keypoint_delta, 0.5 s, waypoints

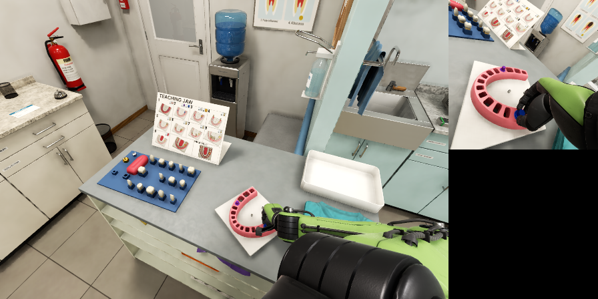R 161 722 383, -1 100 1, -1 -1 100, 10, tips 14 35 124, 25 59 125, 7 61 125, -10 40 63. Base. Head -42 42. Camera 781, 0 67 74, 100 0 0

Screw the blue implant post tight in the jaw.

R499500505484500511517501475t502513495i498493497m499494497r500501495 B500500500
